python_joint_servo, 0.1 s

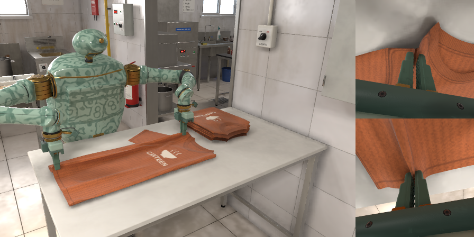R joints 99 68 -93 126 -128 103 -59, 426 -291 45, 0 -1 -100, 100 -8 0, 4. L joints 93 69 -84 116 118 -106 -14, 463 333 46, 1 0 -100, 100 -8 1, 7. Torso joints 215. Base. Camera 1527 -550 652, -73 58 -36, 62 79 2
right.servo_j([1.735, 1.182, -1.619, 2.201, -2.238, 1.804, -1.030])
right.gripper.move(0.004)
left.servo_j([1.620, 1.204, -1.469, 2.022, 2.053, -1.846, -0.250])
left.gripper.move(0.007)
torso.move(0.215)
base.move(0.000, 0.000, 0.000)

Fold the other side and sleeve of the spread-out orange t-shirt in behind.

right.servo_j([1.779, 1.161, -1.602, 2.153, -2.215, 1.847, -1.081])
right.gripper.move(0.001)
left.servo_j([1.664, 1.172, -1.456, 1.973, 2.107, -1.898, -0.243])
left.gripper.move(0.008)
